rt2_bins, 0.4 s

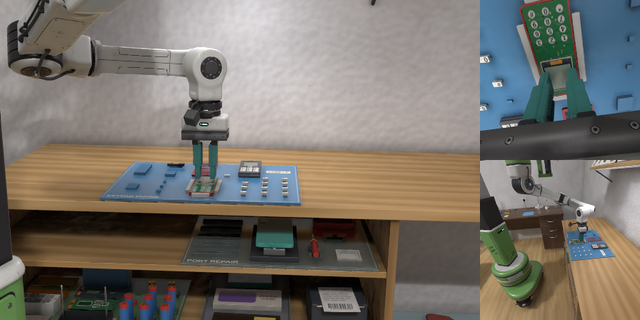R 711 35 34, 0 0 -100, -27 96 0, 20. Base. Camera -453 -466 366, 91 33 -23, 34 -94 1

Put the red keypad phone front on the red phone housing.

0 164 144 134 128 128 129 94 128 128 128
